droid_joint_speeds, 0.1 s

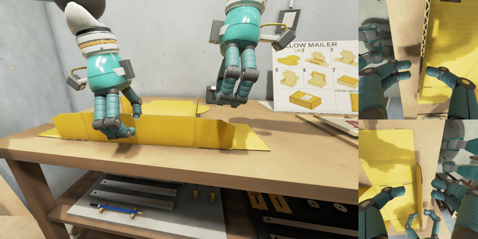R joints 127 50 -93 102 113 -71 -110, 453 -21 96, -11 13 -99, -99 -7 10, 47, tips 0 -33 129, 12 31 130, -12 31 130. L joints 114 78 -94 127 91 -59 -105, 432 159 37, 8 -20 -98, 100 5 7, 26, tips 0 23 130, 12 -21 130, -12 -21 130. Torso joints 392. Base. Head 10 20. Camera 188 16 158, 93 16 -34, 17 -99 0

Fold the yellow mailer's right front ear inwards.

[-0.03, 0.00, -0.01, 0.05, -0.04, 0.04, 0.03, 0.63, 0.000, 0.000, 0.000, 0.000, 0.000, 0.000, 0.000, 0.000, 0.000, 0.00, -0.01, 0.01, -0.04, 0.02, 0.00, -0.04, 0.87, 0.000, -0.010, 0.000, 0.000, 0.010, 0.000, 0.000, 0.000, 0.000, 0.000, 0.000, 0.000, 0.00, 0.00, 0.00]
